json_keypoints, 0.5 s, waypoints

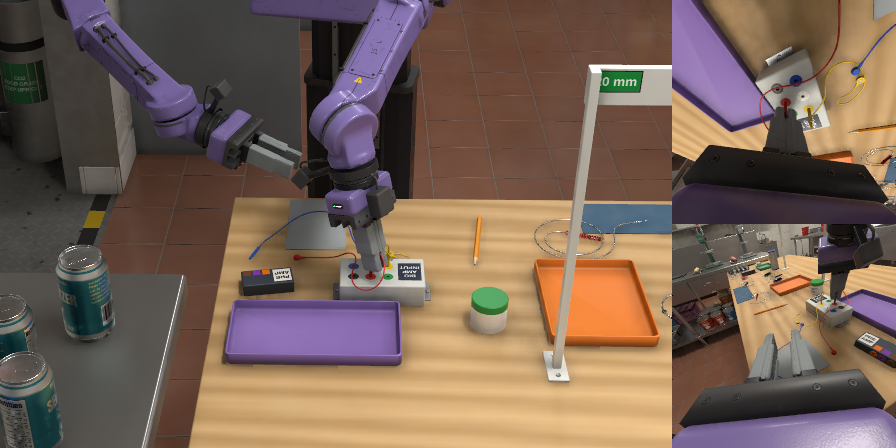R 513 10 110, 16 95 -26, 99 -17 0, 22. L 691 182 68, 12 25 -96, -91 42 0, 4. Camera 2001 423 979, -82 -19 -54, -22 98 0
{"right": {"points": [493.5, -104.4, 140.5, 492.8, 13.4, 109.7, 533.7, 6.3, 109.6]}, "left": {"points": [676.5, 152.9, 183.7, 680.0, 187.4, 68.3, 701.5, 177.4, 68.3]}}

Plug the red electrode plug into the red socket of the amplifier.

{"right": {"points": [492.6, -104.4, 140.6, 492.1, 13.4, 109.7, 533.0, 6.2, 109.7]}, "left": {"points": [675.1, 153.1, 184.5, 672.0, 190.8, 69.0, 707.1, 174.4, 69.2]}}
